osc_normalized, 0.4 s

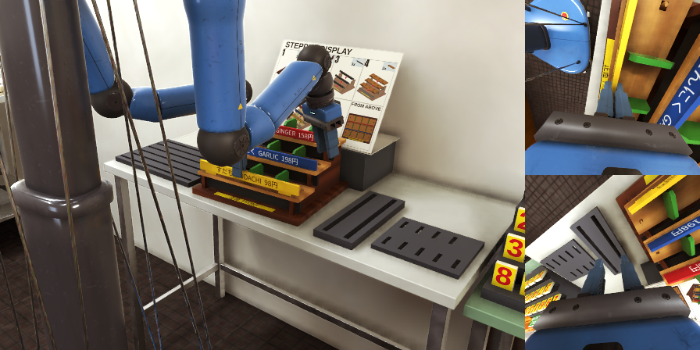R 425 -293 212, 20 -12 -97, 50 86 0, 31. L 432 -34 98, 0 0 -100, 100 -9 0, 7. Base. Camera -677 -716 636, 81 44 -39, 48 -88 0

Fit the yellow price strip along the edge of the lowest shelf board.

[0.000, 0.000, 0.000, 0.000, 0.000, 0.000, 0.35, -0.003, 0.000, -0.089, 0.000, 0.000, 0.000, 1.00, 0.000, 0.000, 0.000]
